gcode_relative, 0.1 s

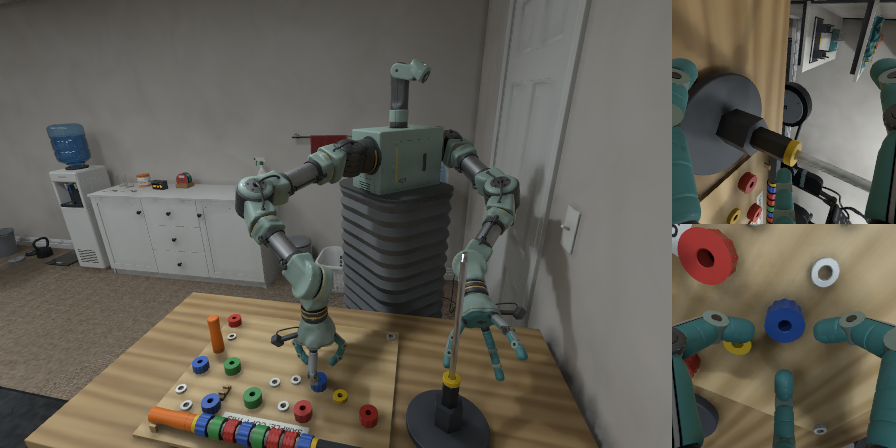R 384 -513 64, 0 0 -100, -82 58 0, 53, tips 0 -34 135, 30 17 135, -30 17 135. L 630 -237 142, 71 -50 -50, 65 16 75, 142, tips 0 82 147, 71 -41 147, -71 -41 147. Base. Camera 968 -763 671, -82 44 -35, 48 87 -4

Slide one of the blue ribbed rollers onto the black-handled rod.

G4 P0
